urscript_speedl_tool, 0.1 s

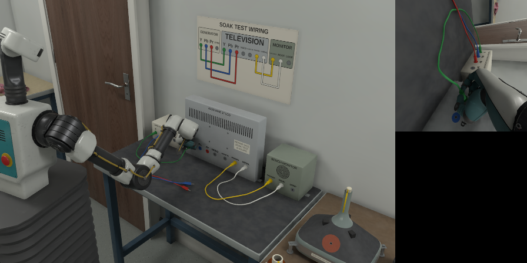R -28 870 1578, 49 75 45, -77 13 62, 0, tips 19 36 105, 19 55 108, 6 46 62, -10 43 56, -21 42 50. Base. Camera 1703, 0 44 90, 100 0 0

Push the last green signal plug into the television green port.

speedl(in_tool([-0.005, -0.003, 0.000, 0.51, -0.09, -0.47]), a=5)
rq_move(255)
set_thumb([0.000, 0.000, 0.000])
set_index([0.000, 0.000, 0.000])
set_middle([0.000, 0.000, 0.000])
set_ring([0.000, 0.000, 0.000])
set_little([0.000, 0.000, 0.000])
set_base([0.000, 0.000, 0.00])
